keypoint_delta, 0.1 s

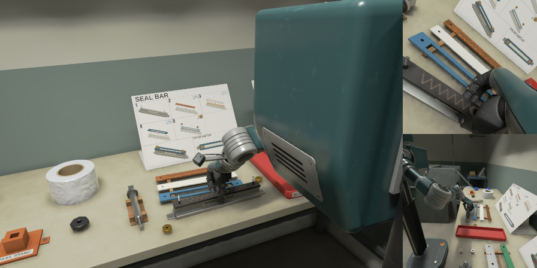R 26 485 719, -1 100 -2, -36 1 93, 23, tips 15 27 124, 24 65 125, 6 65 125, -10 40 60, -21 40 54. Camera 526, -2 37 93, 100 5 0

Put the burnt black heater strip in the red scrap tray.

R500499500495499513505499486t502521493i499490497m500490496r500501497l500501498
